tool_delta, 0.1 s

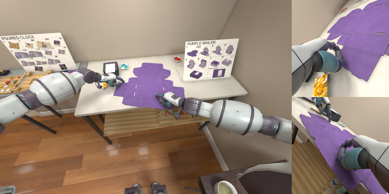R 137 670 446, -17 96 24, -52 -29 81, 0, tips 44 96 117, 40 138 149, 7 50 81. L -251 657 602, 7 99 9, -63 12 -77, 0, tips 45 -96 117, 40 -139 148, 8 -50 80. Base. Head -4 53. Camera 1511, 0 80 61, 100 0 0

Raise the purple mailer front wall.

R500498503502500500500i499497501m500500500 L504519500499501500500t500500500i501504502m500500500 B500500500
